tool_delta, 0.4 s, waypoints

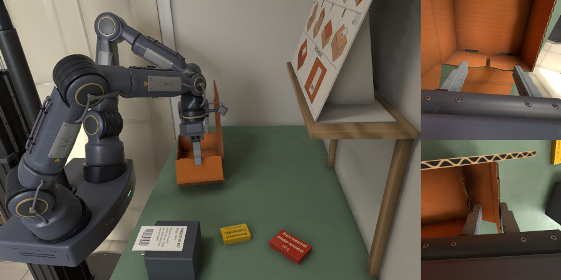R -71 483 808, 2 98 -21, 6 -21 -98, 30. L -93 519 1074, 0 100 -1, -100 0 -6, 75. Base. Camera 603, -3 46 89, 100 7 0

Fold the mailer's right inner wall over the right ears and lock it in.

R500503479501500500506 L499502511499500500501 B500500500
